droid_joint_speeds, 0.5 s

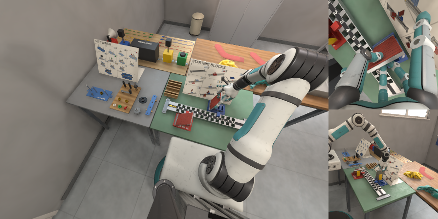R joints 13 46 96 23 46 59, 608 -55 152, -1 29 -96, 1 -96 -29, 10, tips 0 -13 145, 99 -32 141, 7 10 145, -7 10 145, -100 -33 140. Torso joints 799. Base. Camera 5 204 925, 44 13 -89, 29 -96 0

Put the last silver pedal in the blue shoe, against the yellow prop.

[0.10, 0.05, -0.02, 0.17, 0.08, -0.22, 0.96, 0.000, 0.000, 0.000, 0.000, 0.000, 0.000, 0.000, 0.000, 0.002, -0.002, 0.000, 0.002, 0.000, 0.000, 0.000, 0.000, 0.000, 0.000, 0.000]
